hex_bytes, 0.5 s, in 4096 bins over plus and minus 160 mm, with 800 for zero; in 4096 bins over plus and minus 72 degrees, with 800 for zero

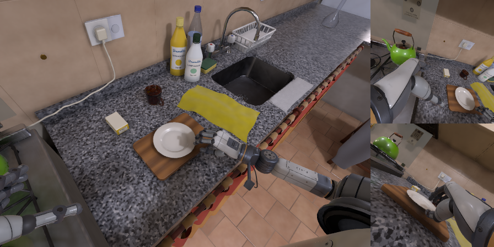R 94 549 353, -69 64 33, -58 -77 27, 27, tips 15 26 125, 21 67 126, 4 68 125, -13 68 121, -27 70 110. L -195 292 96, 36 60 71, 89 -1 -45, 96, tips 15 12 123, 21 -106 124, 4 -106 125, -13 -107 122, -28 -104 102. Camera 612, 6 77 64, 100 -7 0

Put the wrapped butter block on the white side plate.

8B2C2985B7CA7CFA272D18026B380480095F8007F894E8008019248147FF91E7E7800800800800800800000800800800800800800800800800800800800800800800
